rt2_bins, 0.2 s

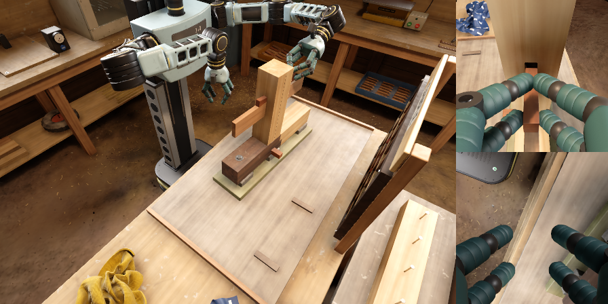R 341 -106 219, 2 1 -100, 92 39 2, 31, tips 18 -23 132, 19 24 131, -19 23 131, -19 -23 131. L 572 7 358, -11 -86 -50, -99 13 0, 0, tips 19 8 130, 19 -6 131, -19 -14 131, -19 12 131. Base. Camera 860 -722 807, -41 53 -75, 79 61 0

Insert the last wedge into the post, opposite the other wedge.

0 128 128 128 128 128 128 186 128 128 128 128 128 128 128 128 128 128 128 128 127 124 124 128 128 127 255 128 128 128 128 128 128 128 128 128 128 128 128 128 128 128
